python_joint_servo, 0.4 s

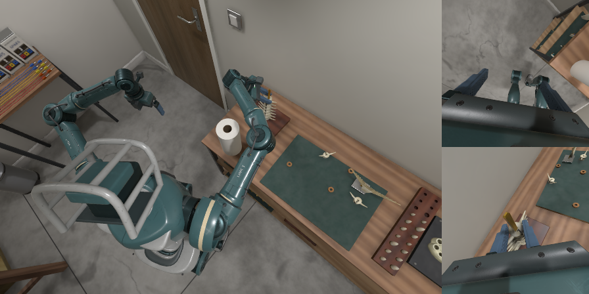R joints 101 18 -107 60 -118 104 113, 626 -277 197, 18 -72 -67, -97 -24 -1, 29. L joints 118 50 -98 106 111 -98 57, 418 214 252, 0 0 -100, 0 -100 0, 110. Torso joints 251. Base. Camera 63 -352 1032, 31 24 -92, 30 -94 -14
right.servo_j([1.763, 0.309, -1.862, 1.047, -2.051, 1.822, 1.976])
right.gripper.move(0.029)
left.servo_j([2.060, 0.867, -1.703, 1.857, 1.942, -1.714, 0.996])
left.gripper.move(0.110)
torso.move(0.251)
base.move(0.000, 0.000, 0.000)

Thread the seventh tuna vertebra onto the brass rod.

right.servo_j([1.762, 0.309, -1.863, 1.048, -2.051, 1.821, 1.978])
right.gripper.move(0.043)
